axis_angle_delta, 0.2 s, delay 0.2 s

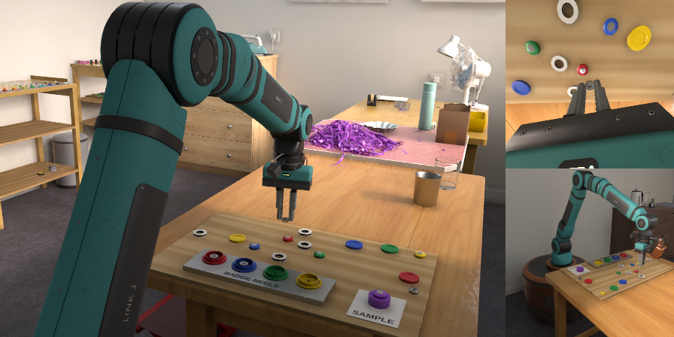R 852 -133 67, 1 0 -100, 0 100 0, 17. Camera -244 -292 508, 94 21 -29, 22 -97 3

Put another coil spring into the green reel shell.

position: -10.9 -0.8 0.1; rotation: -0.03 1.00 -0.09 0.2; gripper: 1.1
